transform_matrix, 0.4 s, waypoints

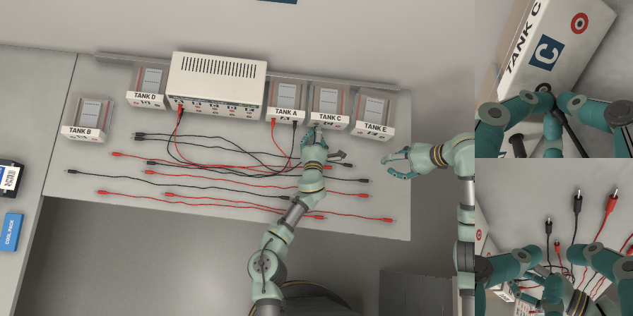R 677 -207 130, 9 49 -86, -77 59 25, 25, tips 0 -20 147, 19 11 147, -18 10 146. L 815 -6 45, 88 -24 -42, -43 -78 -45, 7, tips 0 12 146, 8 -4 146, -12 -8 147. Base. Camera 432 284 1242, 25 -1 -97, -5 -100 0
right matrix: -0.634 -0.768 0.094 0.677 -0.640 0.589 0.493 -0.207 -0.434 0.252 -0.865 0.130; gripper: 0.025; thumb: 0.000 -0.020 0.147; index: 0.019 0.011 0.147; middle: -0.018 0.010 0.146
left matrix: 0.222 -0.428 0.876 0.815 -0.577 -0.782 -0.236 -0.006 0.786 -0.453 -0.421 0.045; gripper: 0.007; thumb: 0.000 0.012 0.146; index: 0.008 -0.004 0.146; middle: -0.012 -0.008 0.147
base: 0.000 0.000 0.000

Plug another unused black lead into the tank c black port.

right matrix: -0.635 -0.767 0.093 0.677 -0.640 0.589 0.493 -0.207 -0.433 0.253 -0.865 0.130; index: 0.018 0.011 0.147
left matrix: 0.222 -0.427 0.876 0.823 -0.577 -0.783 -0.235 -0.008 0.786 -0.453 -0.420 0.046; gripper: 0.000; thumb: 0.001 -0.001 0.139; index: -0.002 0.000 0.141; middle: 0.005 0.005 0.135
